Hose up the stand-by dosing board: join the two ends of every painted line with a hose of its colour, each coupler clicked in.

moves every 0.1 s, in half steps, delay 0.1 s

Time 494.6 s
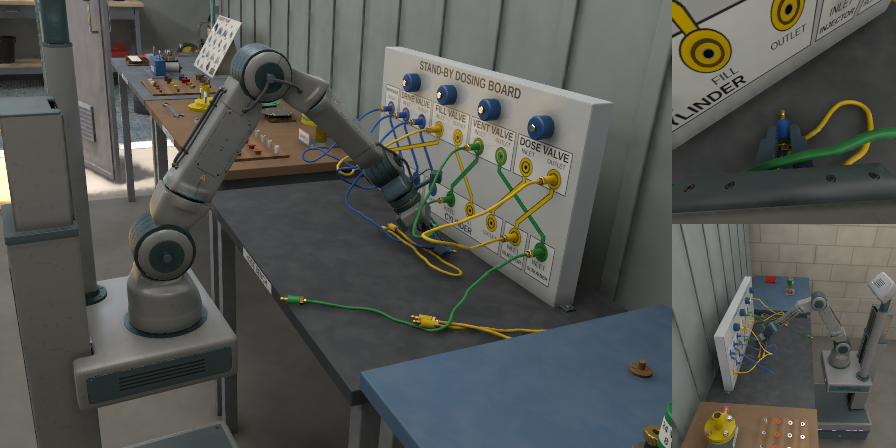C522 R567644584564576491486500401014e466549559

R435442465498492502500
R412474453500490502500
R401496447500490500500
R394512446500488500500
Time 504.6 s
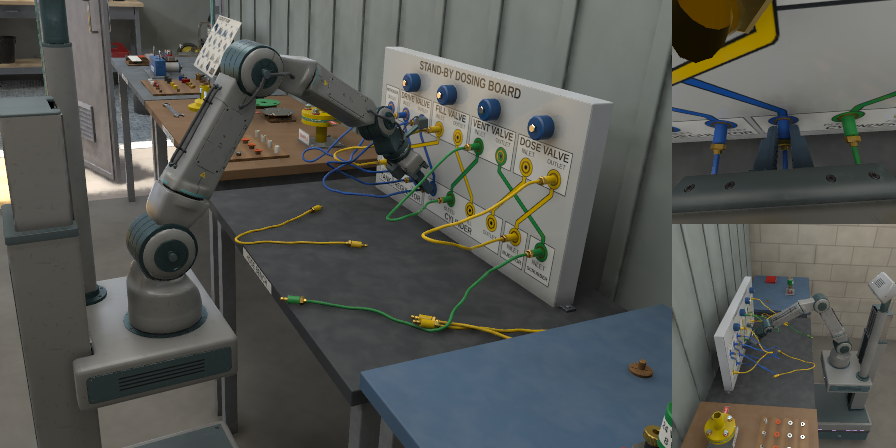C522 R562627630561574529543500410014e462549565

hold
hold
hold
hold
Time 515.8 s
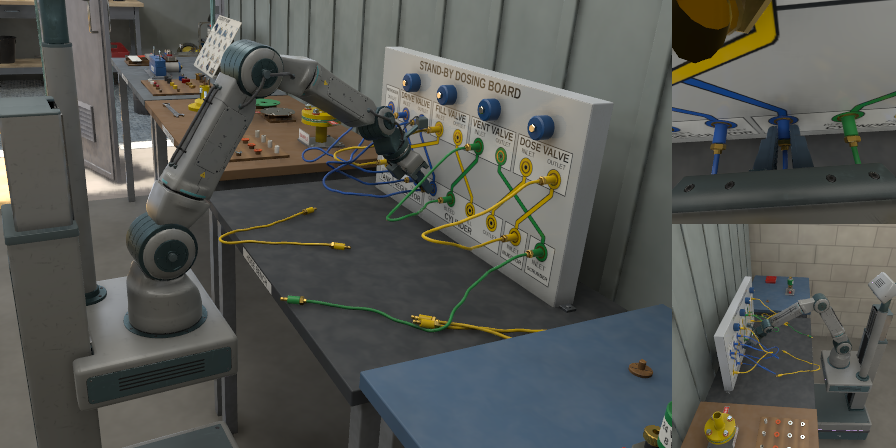C522 R562627630561574529543500410014e462549565

hold
hold
hold
hold
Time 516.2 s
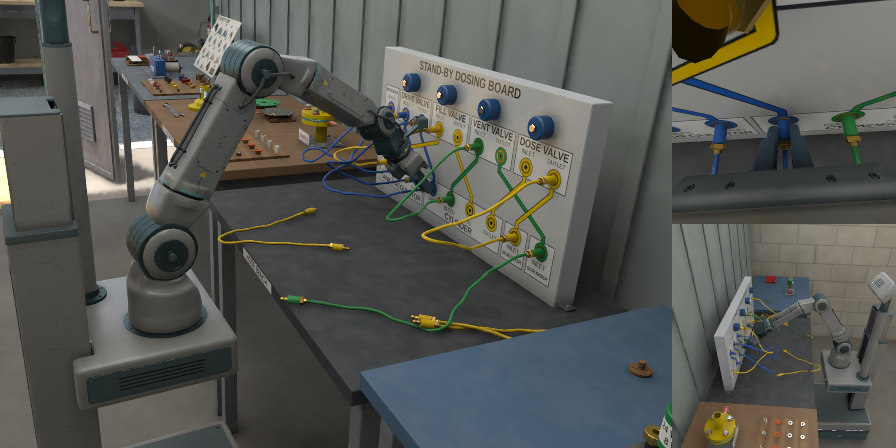C522 R562627630561574529543500410014e462549565

hold
hold
hold
hold
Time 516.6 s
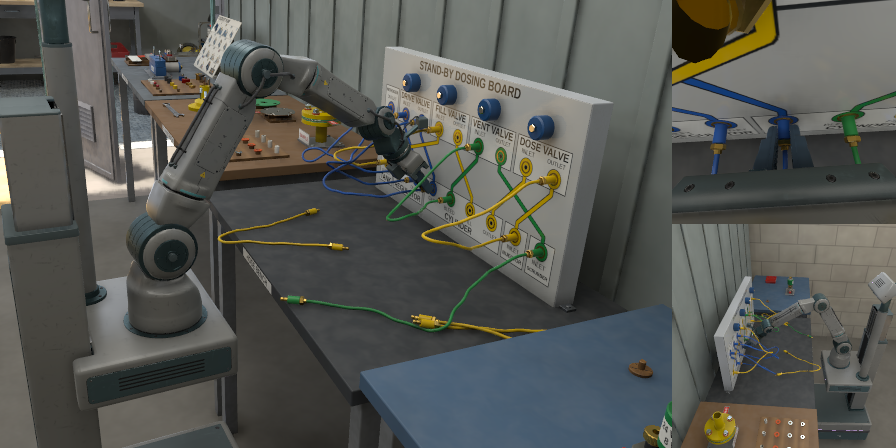C522 R562627630561574529543500410014e462549565

hold
hold
hold
hold
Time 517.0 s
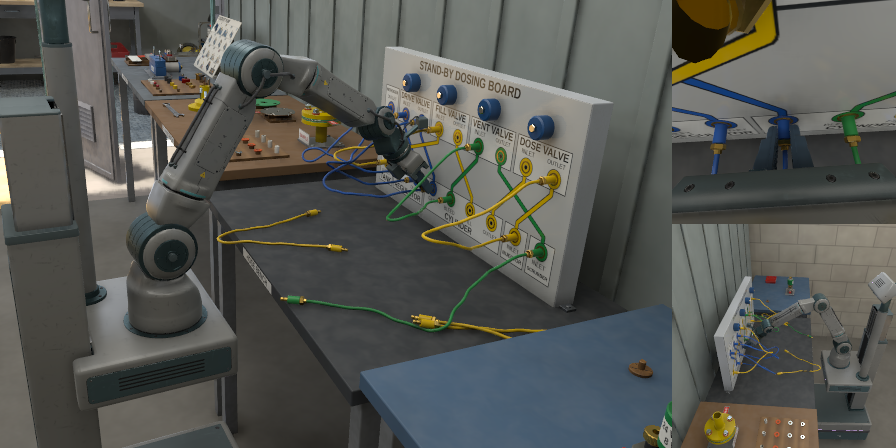C522 R562627630561574529543500410014e462549565

hold
hold
hold
hold
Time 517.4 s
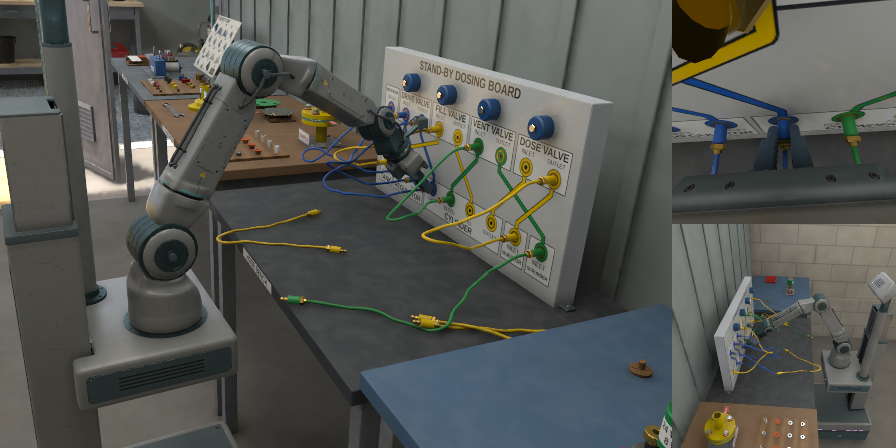C522 R562627630561574529543500410014e462549565

hold
hold
hold
hold
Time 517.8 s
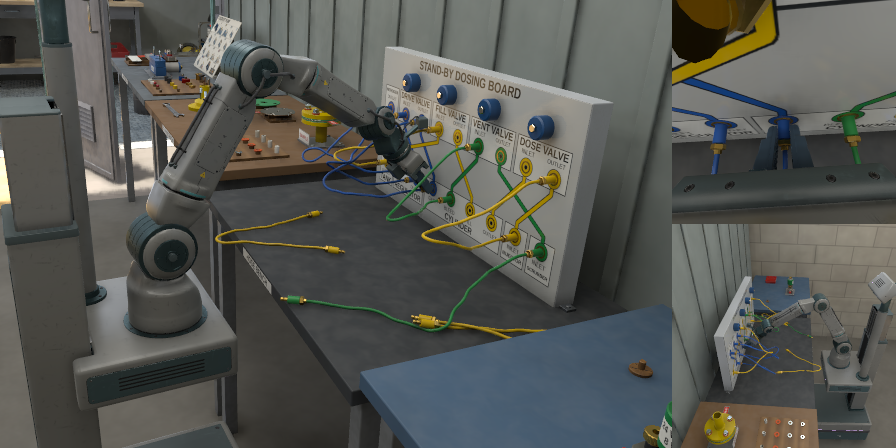C522 R562627630561574529543500410014e462549565

hold
hold
hold
hold
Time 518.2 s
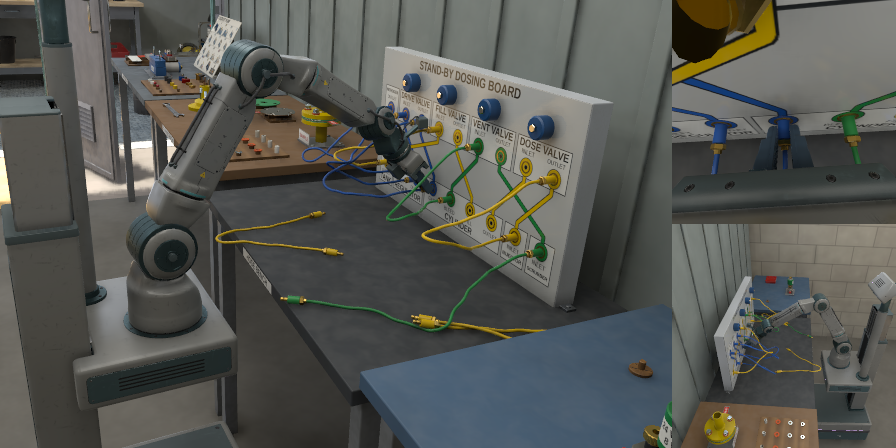C522 R562627630561574529543500410014e462549565

hold
hold
hold
hold
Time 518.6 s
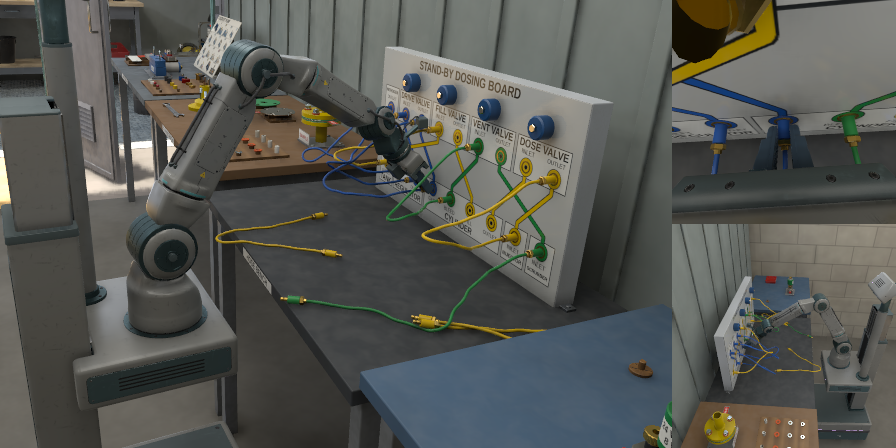C522 R562627630561574529543500410014e462549565

hold
hold
hold
hold
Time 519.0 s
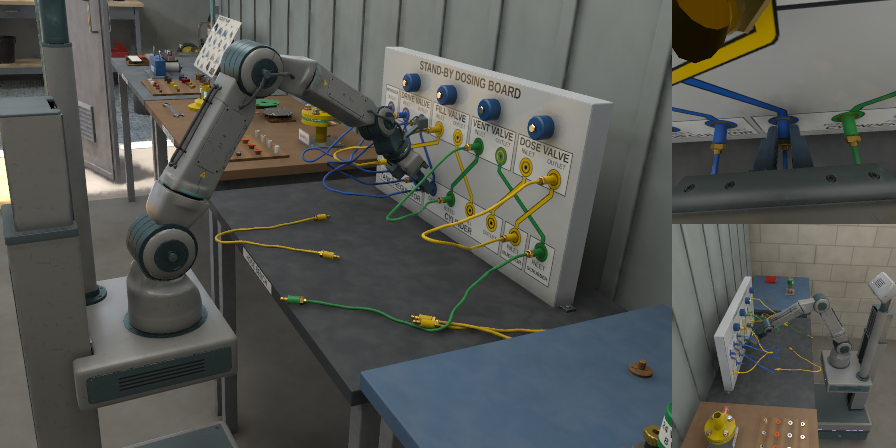C522 R562627630561574529543500410014e462549565

hold
hold
hold
hold
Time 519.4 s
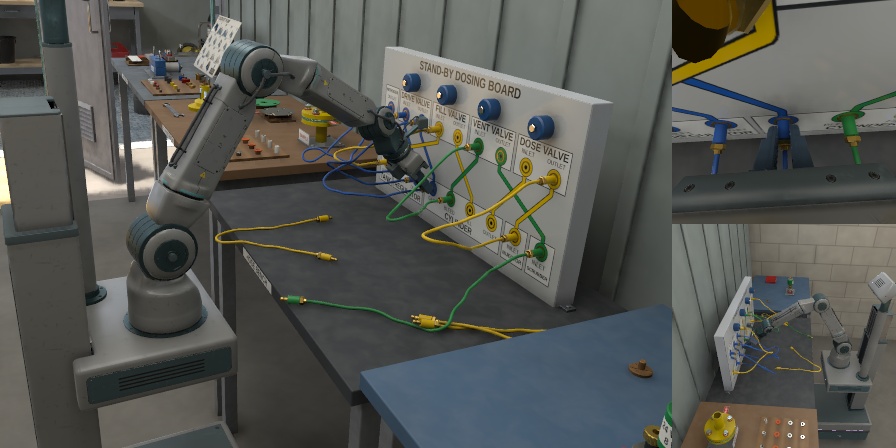C522 R562627630561574529543500410014e462549565

hold
hold
hold
hold
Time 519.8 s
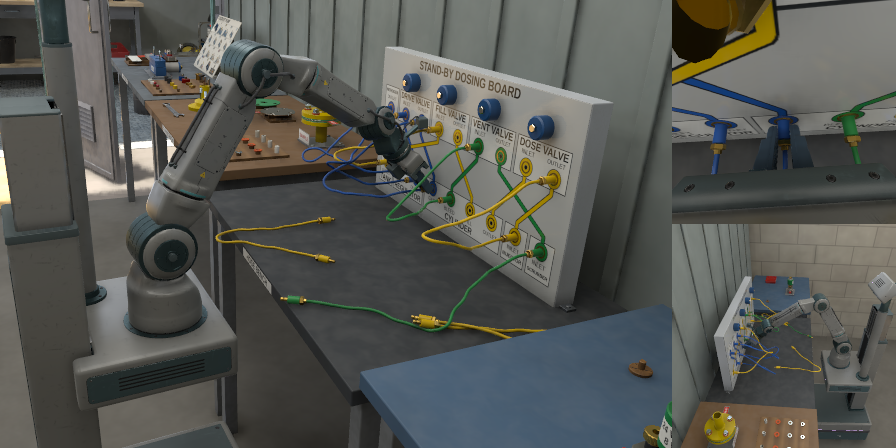C522 R562627630561574529543500410014e462549565

hold
hold
hold
hold
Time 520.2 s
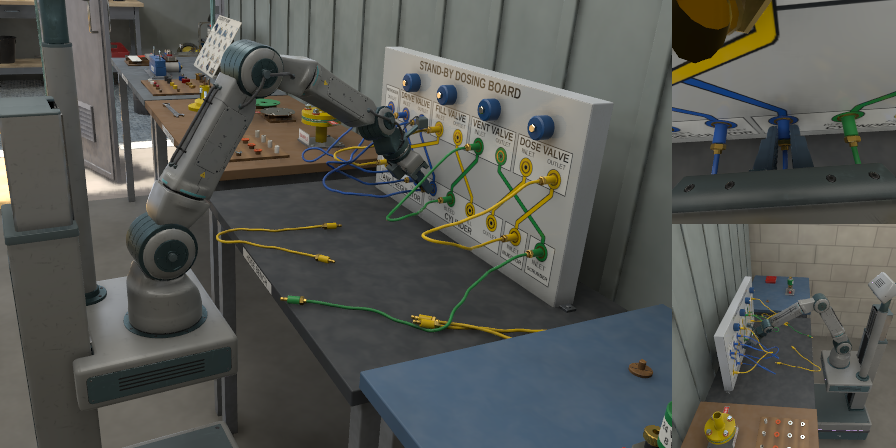C522 R562627630561574529543500410014e462549565

hold
hold
hold
hold
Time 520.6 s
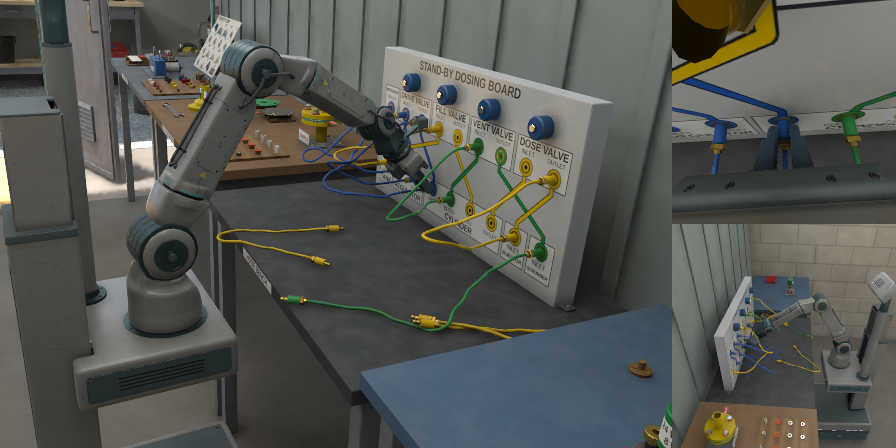C522 R562627630561574529543500410014e462549565

hold
hold
hold
hold
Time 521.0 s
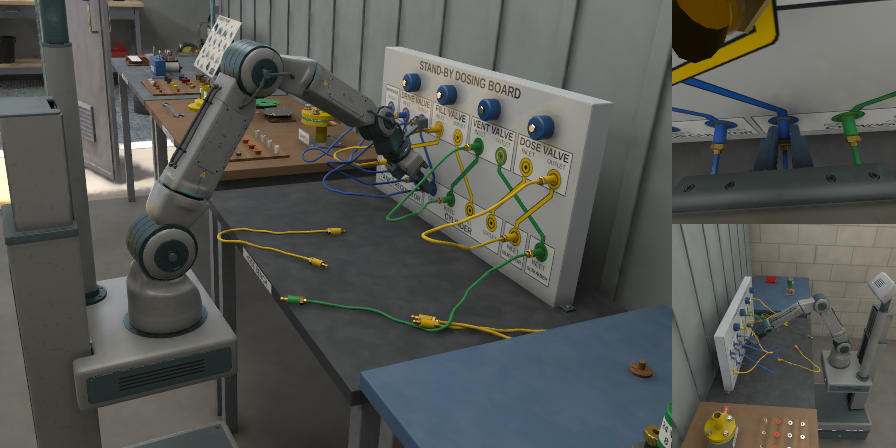C522 R562627630561574529543500410014e462549565

hold
hold
hold
hold
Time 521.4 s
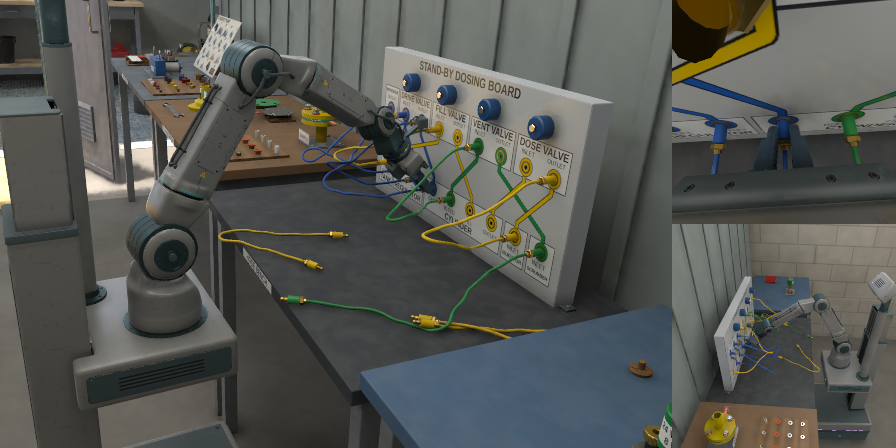C522 R562627630561574529543500410014e462549565

hold
hold
hold
hold
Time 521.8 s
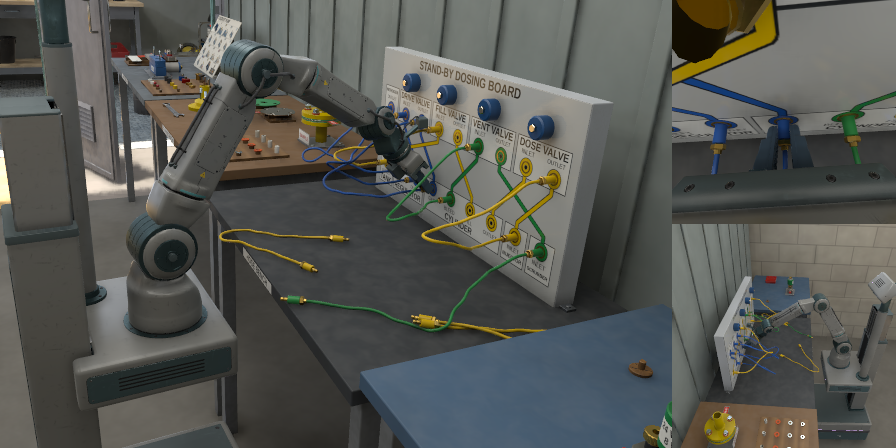C522 R562627630561574529543500410014e462549565

hold
hold
hold
hold
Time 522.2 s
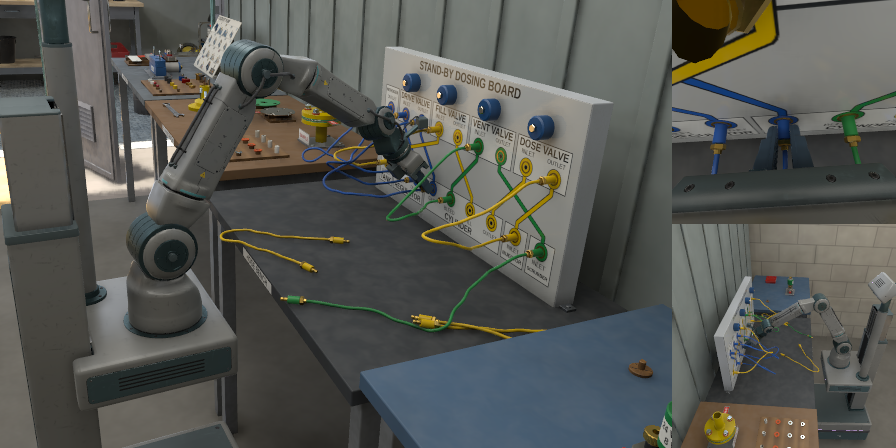C522 R562627630561574529543500410014e462549565

hold
hold
hold
hold
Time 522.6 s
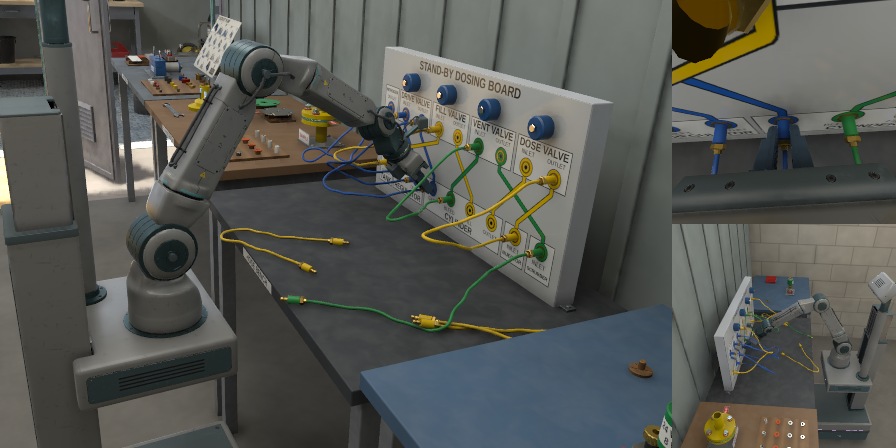C522 R562627630561574529543500410014e462549565

hold
hold
hold
hold
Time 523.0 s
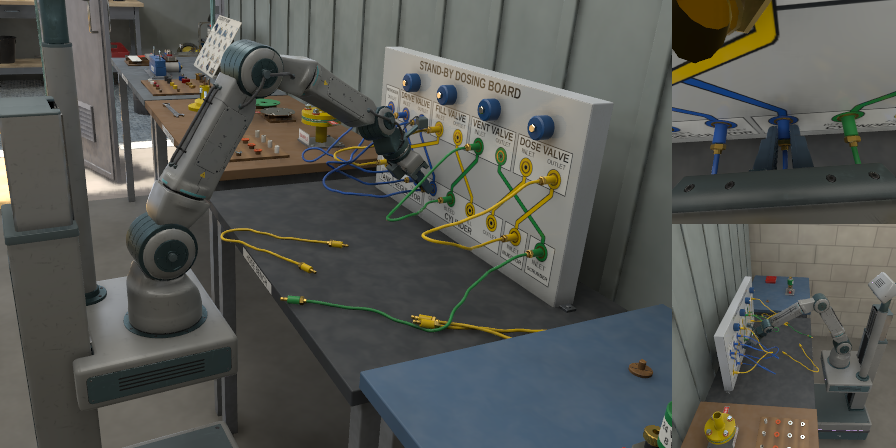C522 R562627630561574529543500410014e462549565

hold
hold
hold
hold
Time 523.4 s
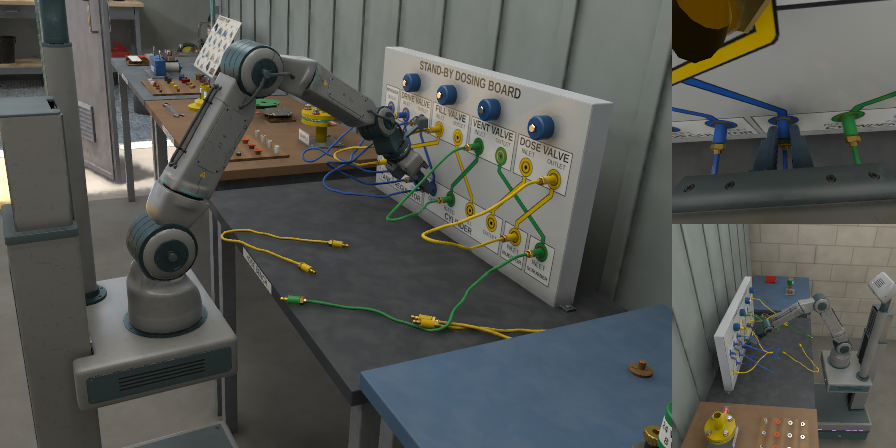C522 R562627630561574529543500410014e462549565

hold
hold
hold
hold
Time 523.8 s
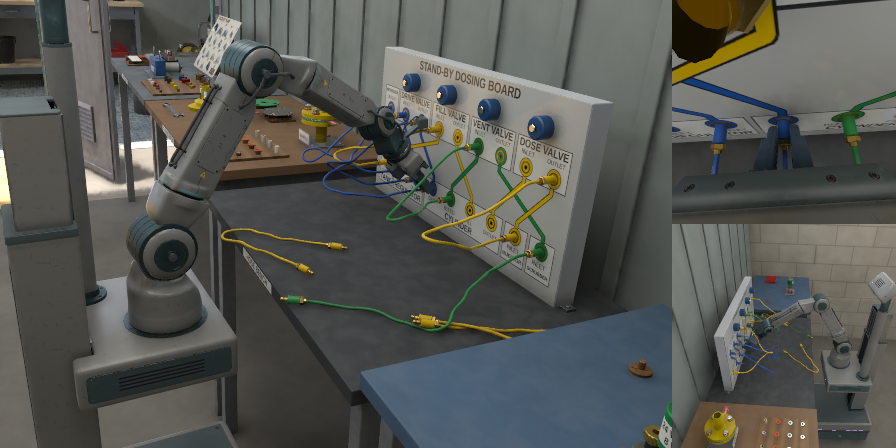C522 R562627630561574529543500410014e462549565

hold
hold
hold
hold
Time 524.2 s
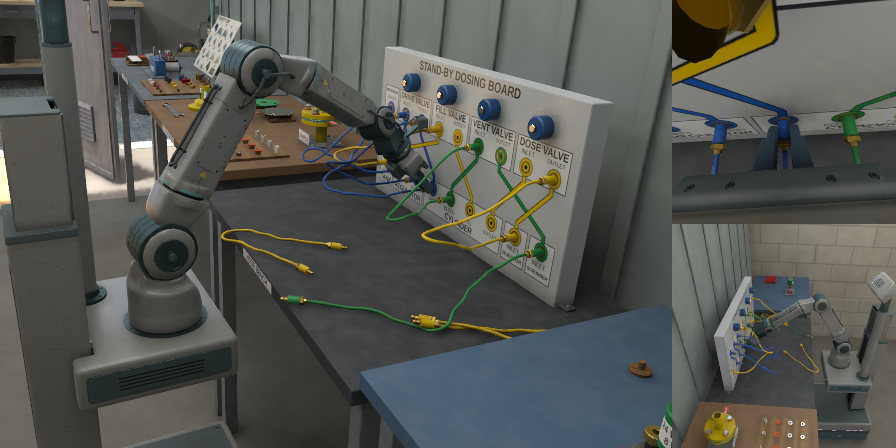C522 R562627630561574529543500410014e462549565

hold
hold
hold
hold
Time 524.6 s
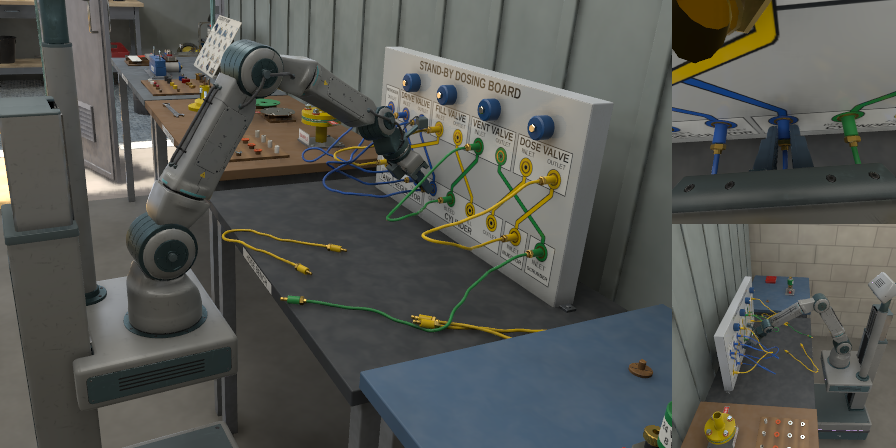C522 R562627630561574529543500410014e462549565

hold
hold
hold
hold
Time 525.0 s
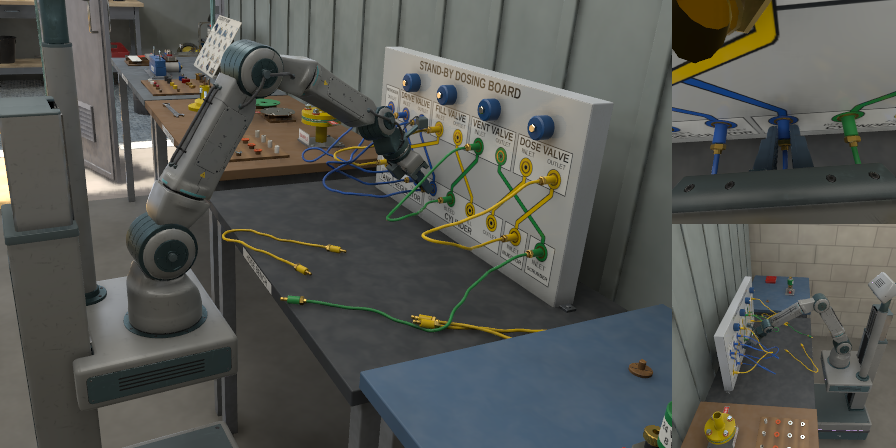C522 R562627630561574529543500410014e462549565

hold
hold
hold
hold
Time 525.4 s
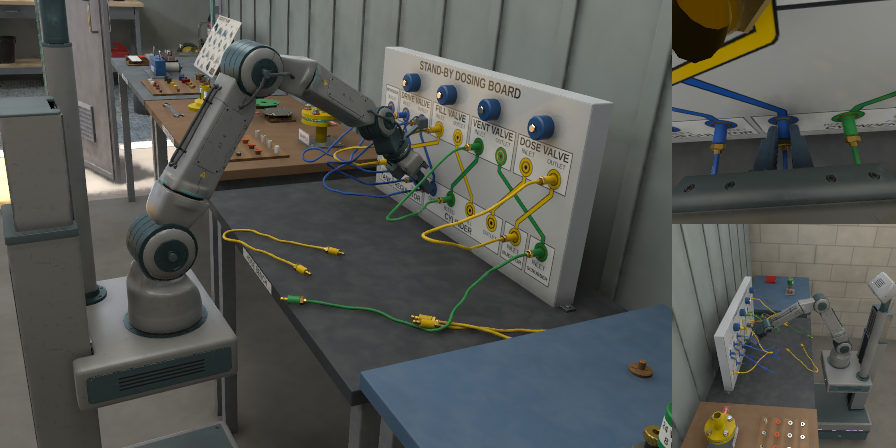C522 R562627630561574529543500410014e462549565

hold
hold
hold
hold
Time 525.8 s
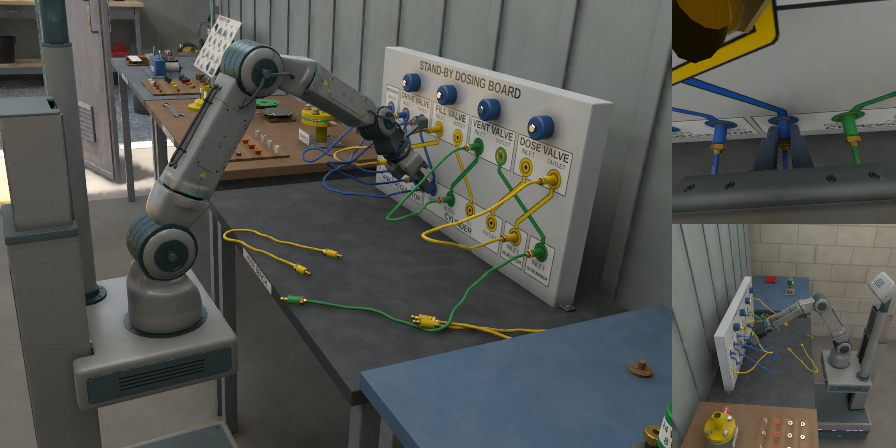C522 R562627630561574529543500410014e462549565

hold
hold
hold
R496500499500500502511
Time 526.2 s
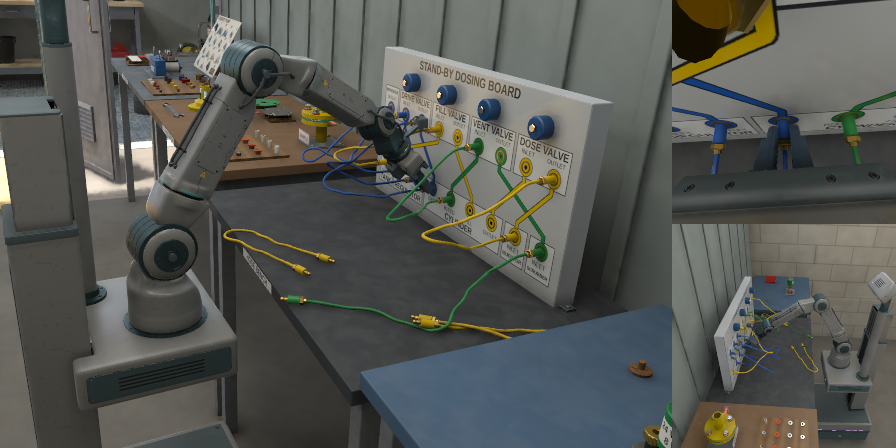C522 R562627630561574529543500410014e462549565

hold
hold
hold
R489488494
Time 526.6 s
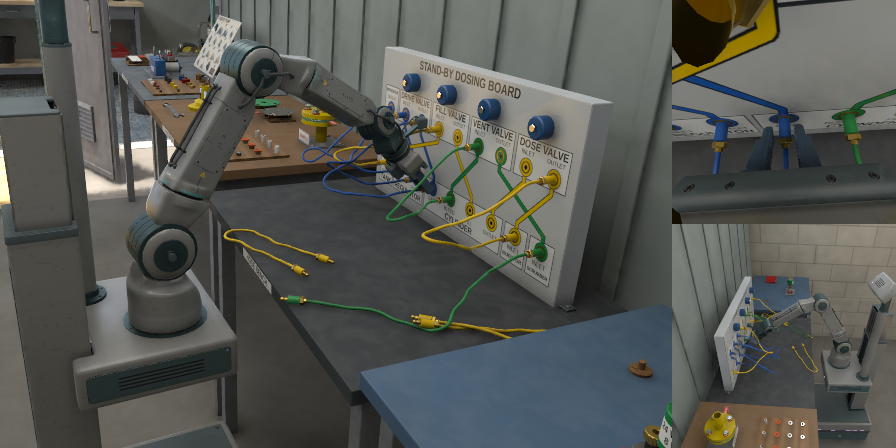C522 R562627630560574529543500410025e462549565

R462466483
R435452465498504502506
R416458453497512505500
R408478442496520509509
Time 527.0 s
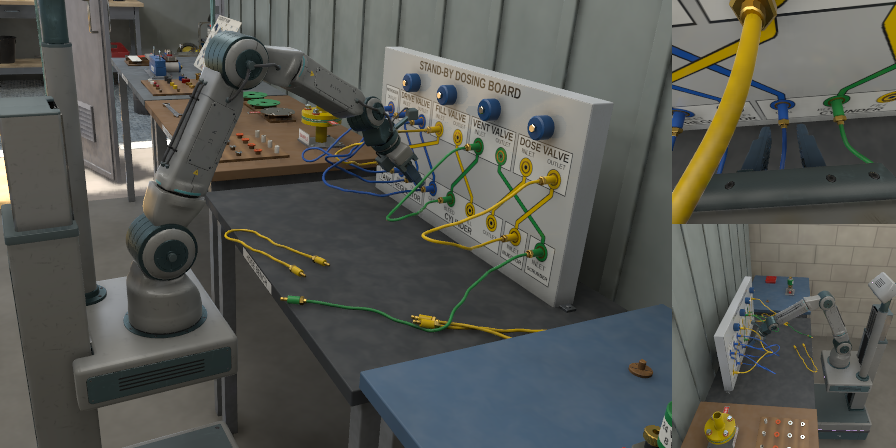C522 R553620626560575528541500409031e455545561

R402498435494528513500
R397512430493532518508
R396522432493534520500
R393526441496536521505
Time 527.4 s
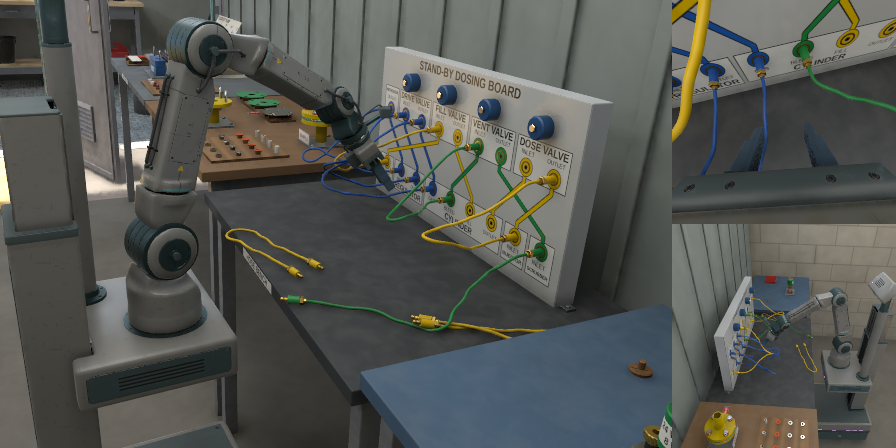C522 R533620613556581513523500403047e440539554

R389528449498538521500
R385528462498538521500
R381530473498536521500
R377532482500536520503
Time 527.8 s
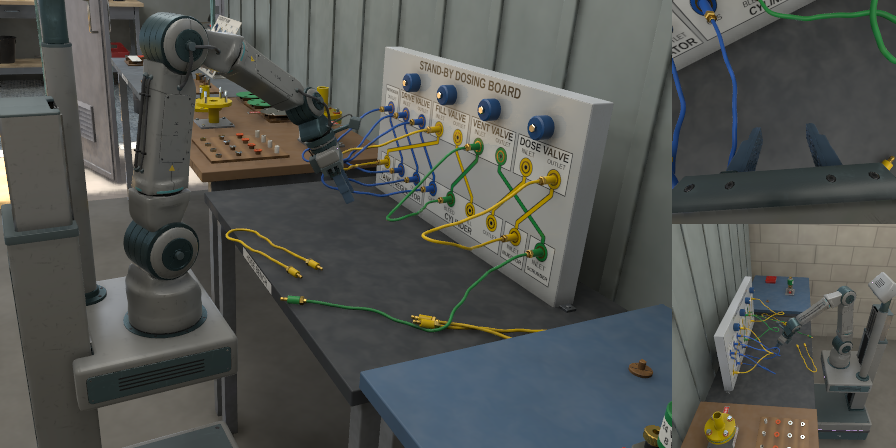C522 R511626604546589499498501400052e429536548

R376532490502536522500
R375532497504538522500
R376534501504536522500
R376534503504536520500
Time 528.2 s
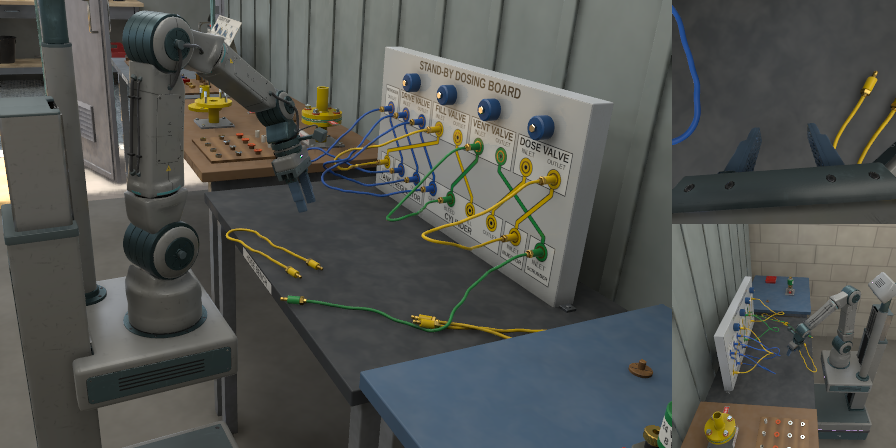C522 R486632602533594491473501404055e424536544

R379536504506534519500
R389550502507530517500
R412572498506522511500
R442576495503512507500
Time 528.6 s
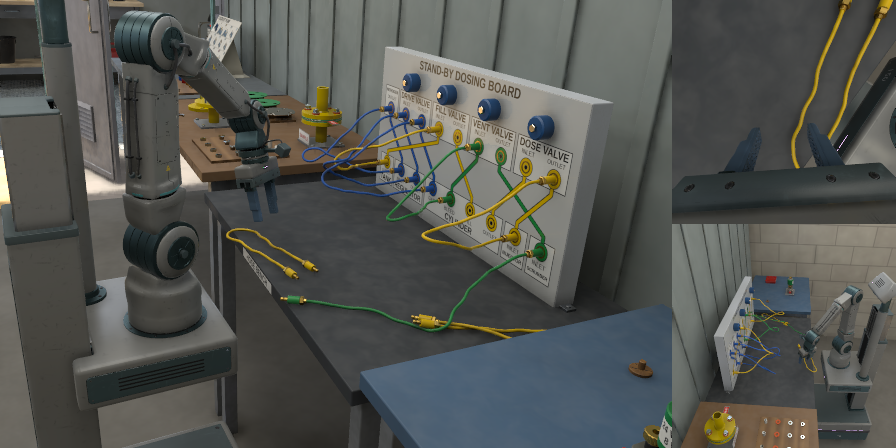C522 R463641602520598490453500412055e421535542

R473552497
R490524500500502502500
hold
hold
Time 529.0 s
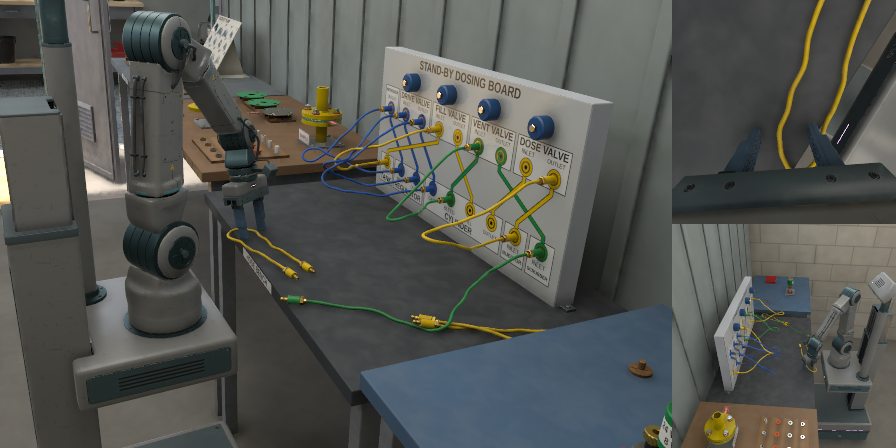C522 R458650602517598490449500414055e423536546

hold
R502500500500500500460
R502500500500500500460
R502500500500500500460
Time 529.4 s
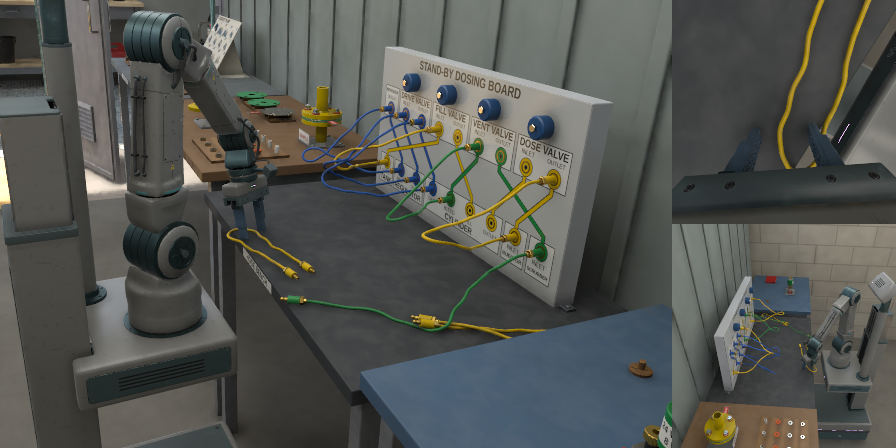C522 R458650602517598490449500414040e423536546

R500500500500500500475
hold
hold
hold
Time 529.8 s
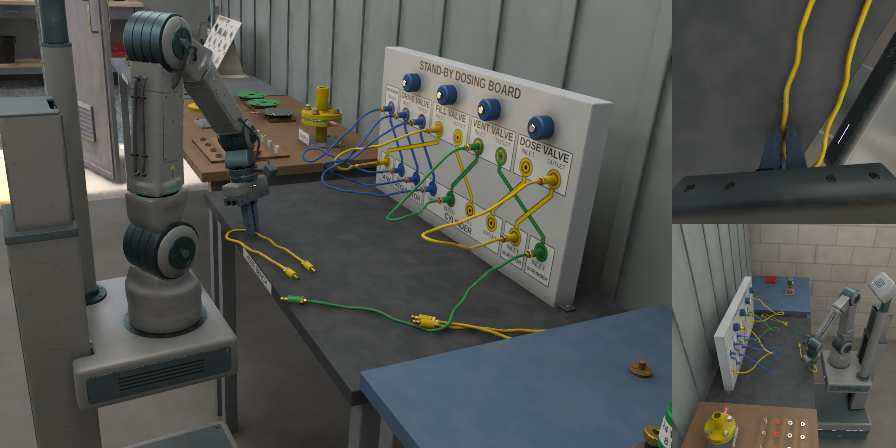C522 R458650602517598490449500414004e423536546

hold
hold
hold
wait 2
R516480532500496500500
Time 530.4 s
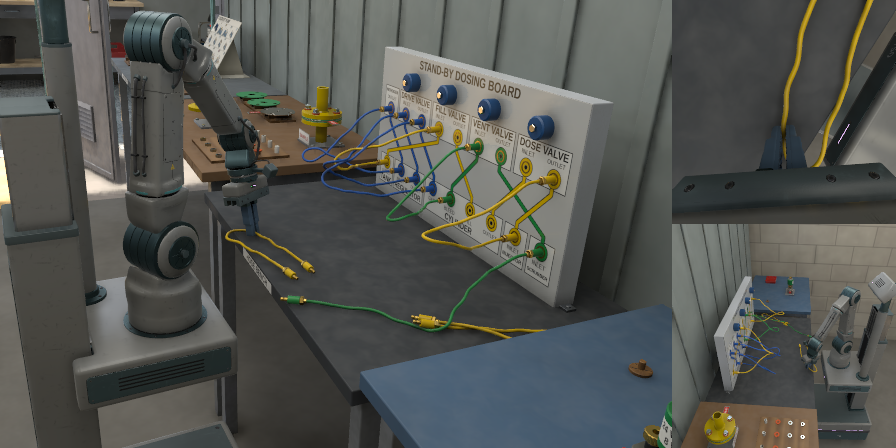C522 R458650602517598490449500414004e423536546

R534462563500490500500
R545462587500484502500
R545476591500480500500
R546488593502476500500
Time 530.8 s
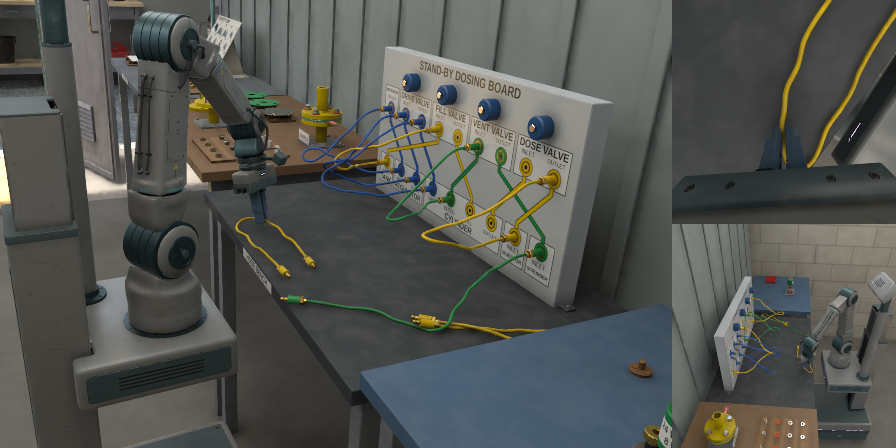C522 R464645612517598491454500411004e427536551

R544498594502474500500
R543506590502474500500
R540514584500474500500
R534528571500476500500
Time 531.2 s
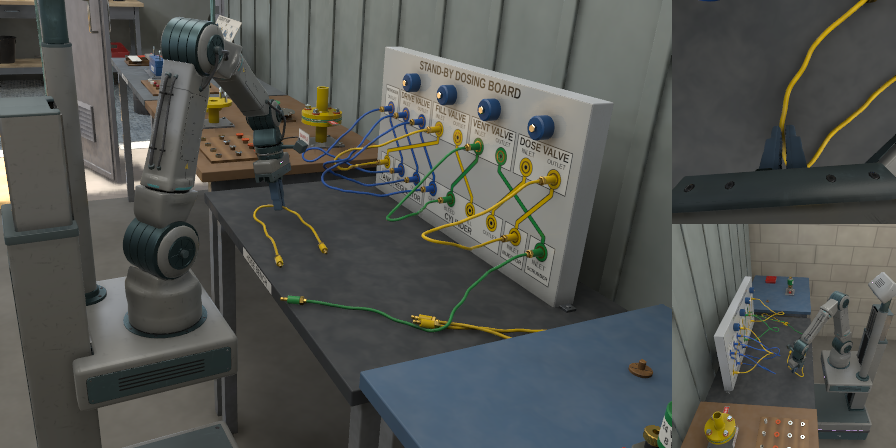C522 R473643631518598494470500405004e436540564

R526538554502482500500
R514530530502490500500
R504514511
hold
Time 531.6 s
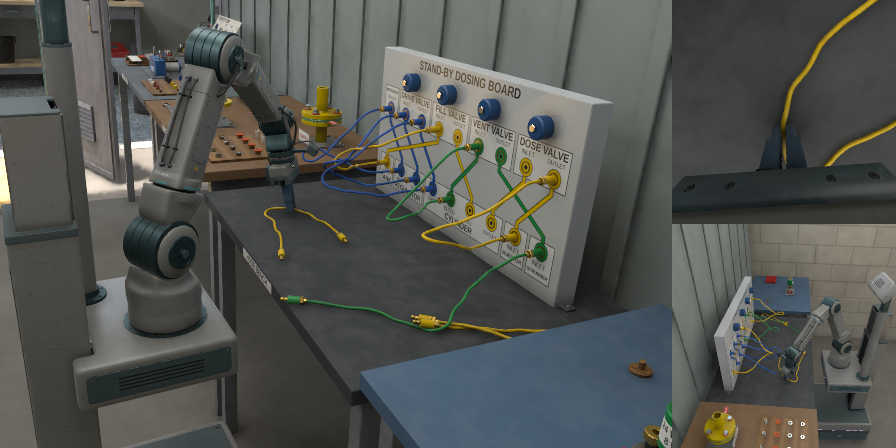C522 R478650642519598496482500402004e443545574

hold
hold
hold
hold
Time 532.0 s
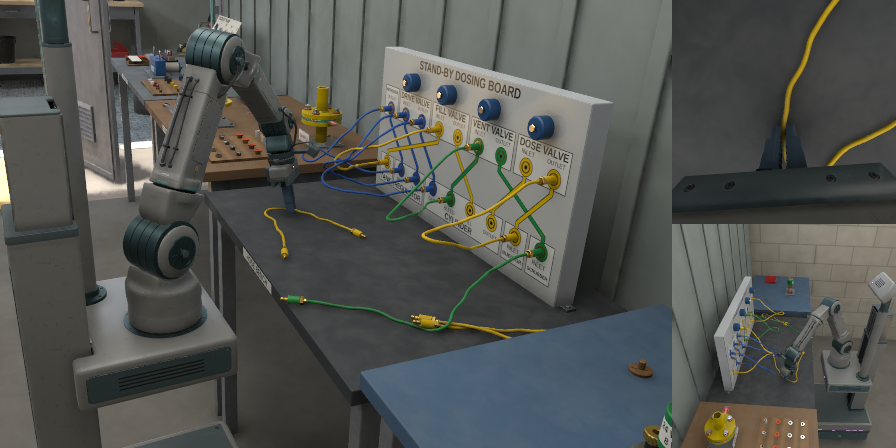C522 R478650642519598497483500402004e443545574

hold
hold
hold
hold
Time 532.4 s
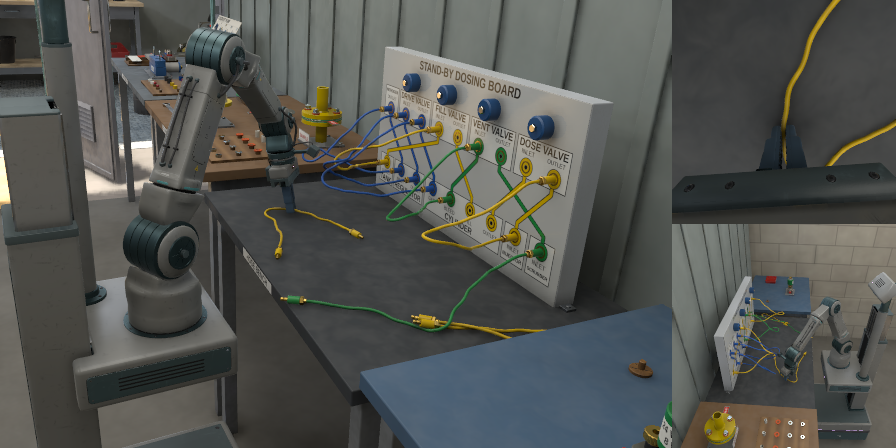C522 R478650642519598497483500402004e443545574

hold
hold
hold
hold
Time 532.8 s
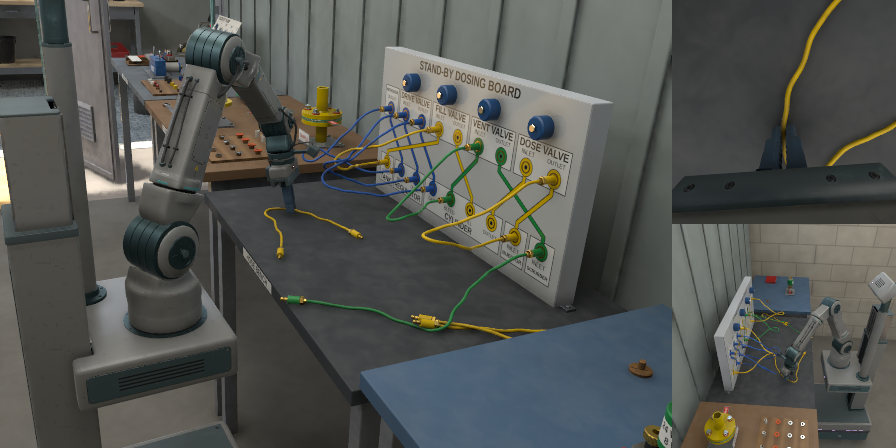C522 R478650642519598497483500402004e443545574

hold
hold
hold
hold
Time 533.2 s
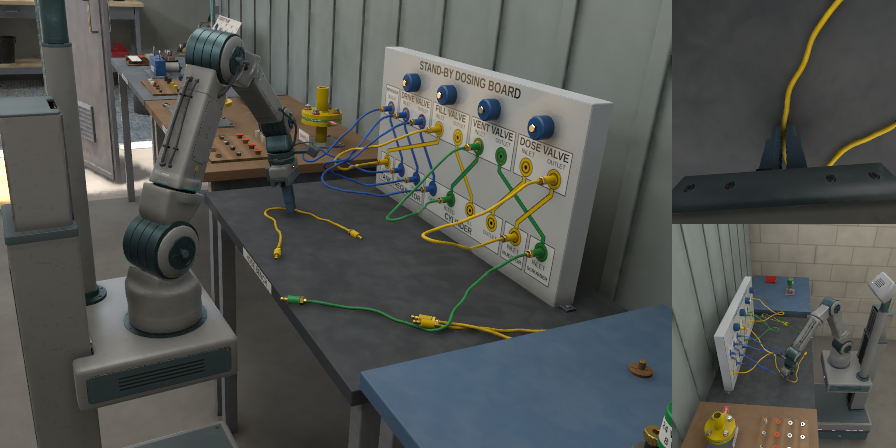C522 R478650642519598497483500402004e443545574

hold
hold
hold
hold
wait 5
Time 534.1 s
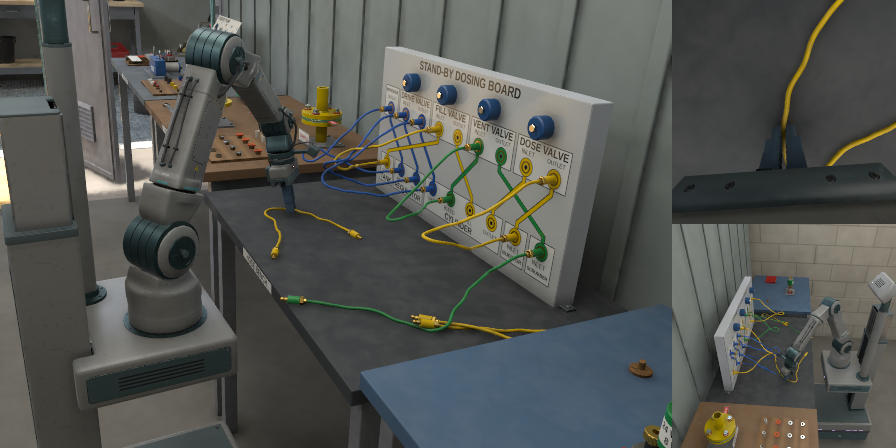C522 R478650642519598497483500402004e443545574

hold
hold
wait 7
R505464493499484496500
R510426488501468492500
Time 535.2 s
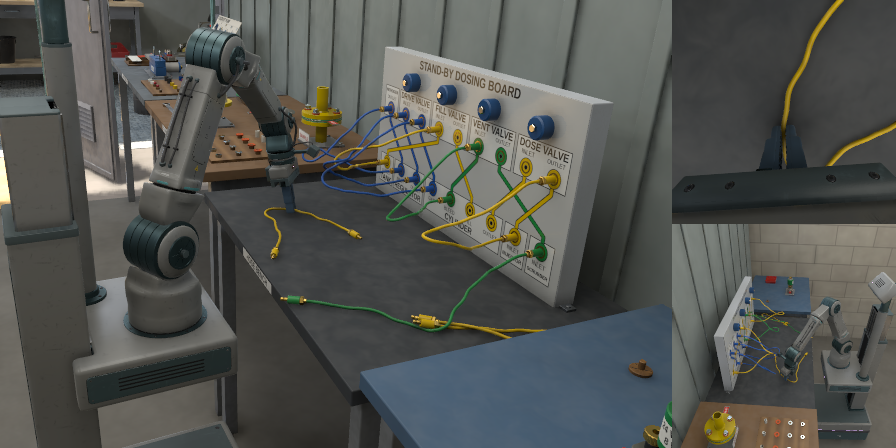C522 R478650642519598497483500402004e443545574

R512398479500460490500
R513396473500462488500
R517396468500466488500
R519394460502470489500
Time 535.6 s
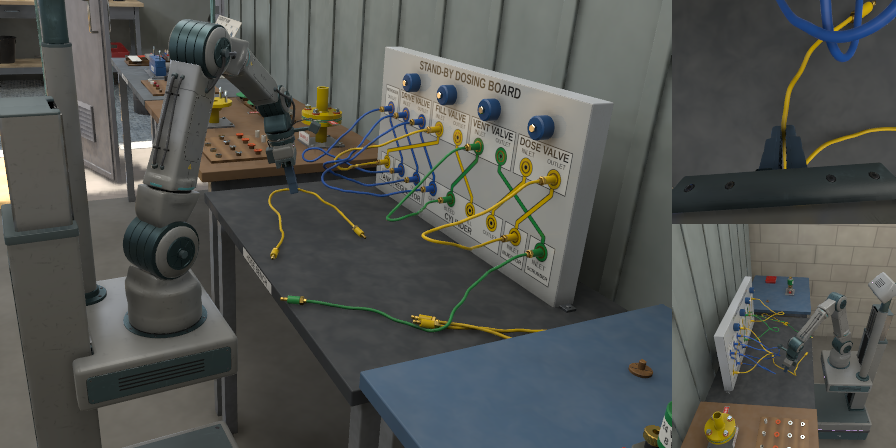C522 R480633639526597502506500400004e436540563

R520396454501476492500
R523400447501482492500
R522404443501488492500
R525406438502492491500
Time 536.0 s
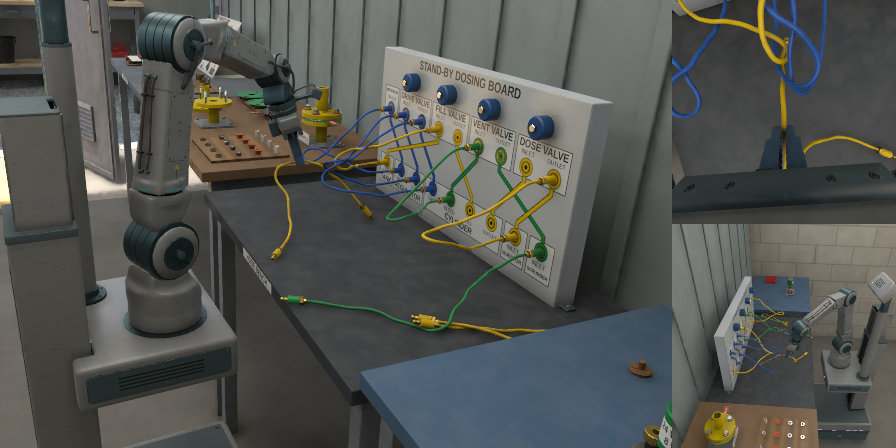C522 R485610628532594508525500403004e424536546

R524406434503494493500
R524408434503494493500
R524408434501494494500
R524408434501494492500
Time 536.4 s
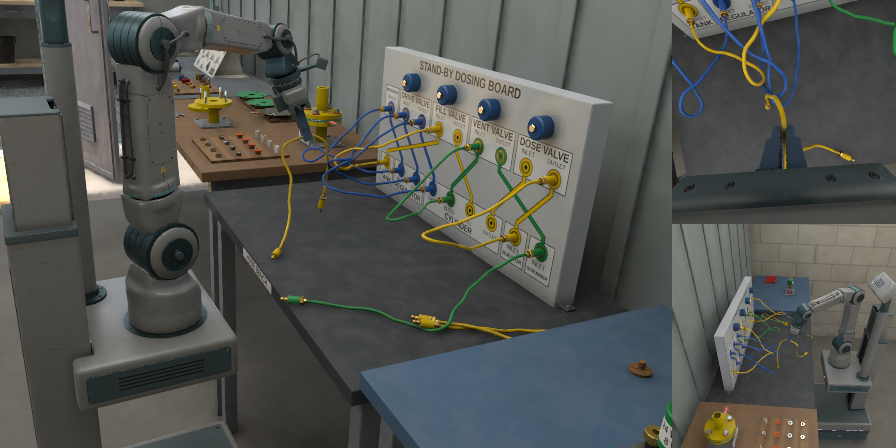C522 R489591615536593512530501405004e416536536

R524408434502496491500
R524408434503496493500
R522410433503496493500
R519424436501496494500
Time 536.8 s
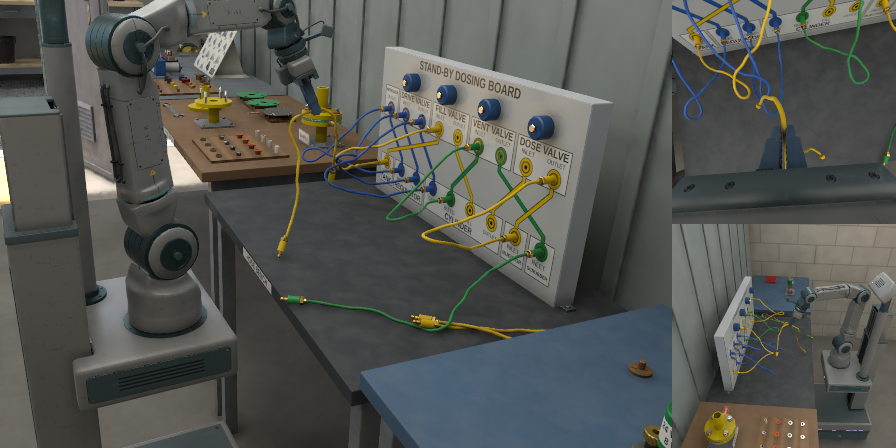C522 R493575603540591514533501405004e411536532

R499484460500500498500
R479550494499504504500
R466594523496508509500
R463602533496508509500
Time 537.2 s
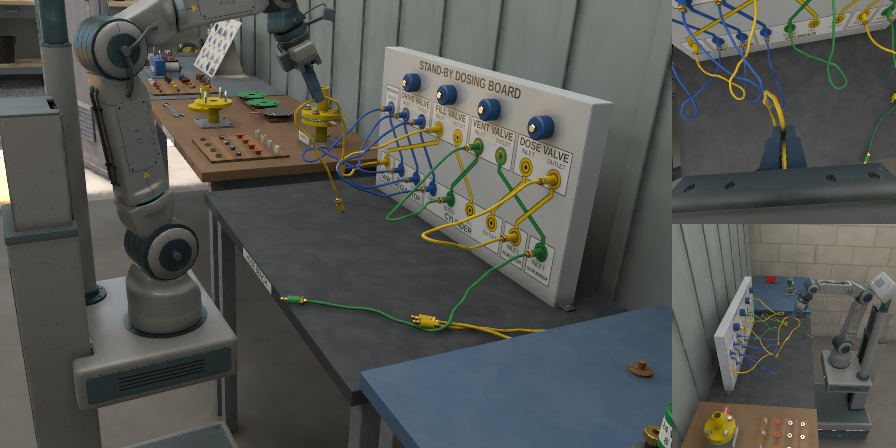C522 R493570595541590515533500406004e407537528

R465604539498508509500
R465604541498506509500
R465602539498506509500
R465604539498508509500
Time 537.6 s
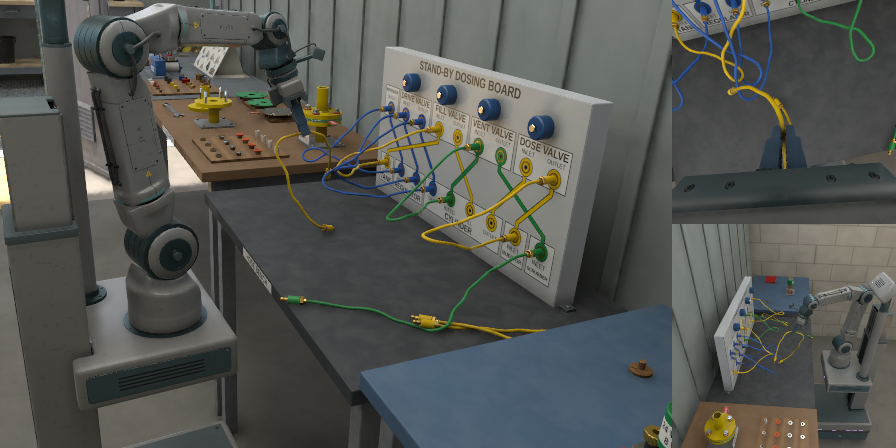C522 R485593604535593510528500404004e409536531

R465602539499508508500
R465602539498508509500
R466600537498506511500
R466598537498506509500
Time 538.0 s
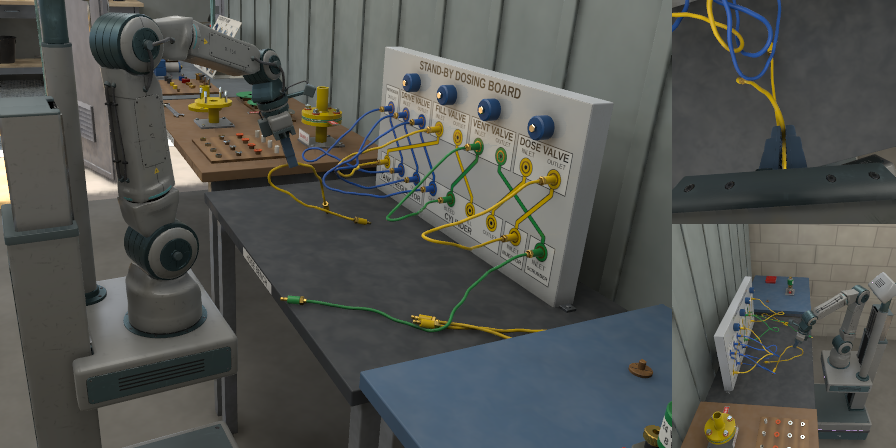C522 R479612611531595507523500403004e413536536

R470594534499506508500
R471590532499506508500
R475586527499506508500
R478584524499506508500
